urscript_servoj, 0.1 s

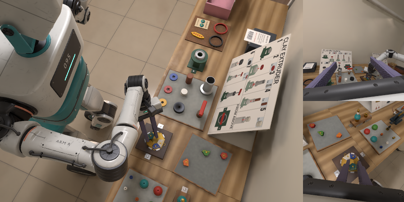R joints 94 8 -110 103 -105 96 152, 432 -91 57, 28 -42 -87, -83 -56 0, 28. L joints -15 31 91 143 -52 86 6, 266 321 391, 81 -58 -7, -53 -78 33, 128. Torso joints 344. Base. Camera 481 -360 1011, -7 40 -91, 98 19 1
servoj([1.6436, 0.1405, -1.9241, 1.7909, -1.8284, 1.6816, 2.6452]) # right
rq_move(199) # right
servoj([-0.2701, 0.5478, 1.5915, 2.4893, -0.9156, 1.4936, 0.1000]) # left
rq_move(0) # left
set_torso([0.344])
set_base([0.000, 0.000, 0.0000])

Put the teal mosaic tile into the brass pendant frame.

servoj([1.6232, 0.1216, -1.9111, 1.7361, -1.7924, 1.7112, 2.7162]) # right
rq_move(210) # right
